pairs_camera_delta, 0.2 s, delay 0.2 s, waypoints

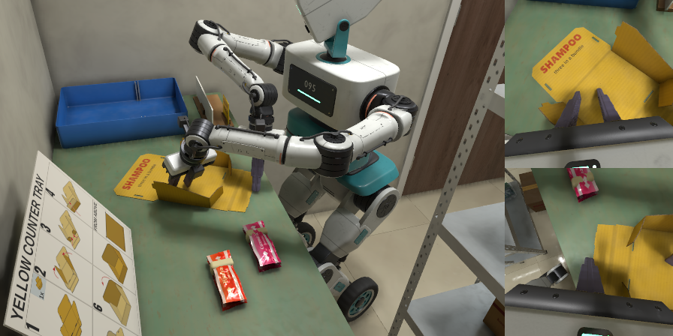R 11 52 1195, -7 95 31, -98 -13 17, 0. L -205 48 1183, -33 48 81, 79 -33 52, 40. Base. Camera 748, 3 -81 -58

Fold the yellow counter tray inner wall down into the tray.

R: position x=-12 y=-24 z=-16 rotation rx=-0.2 ry=-0.2 rz=+0.0 | L: position x=+1 y=+9 z=+6 rotation rx=-0.5 ry=+0.4 rz=-0.6 | base forward=+0 left=+0 turn_left=+0.0
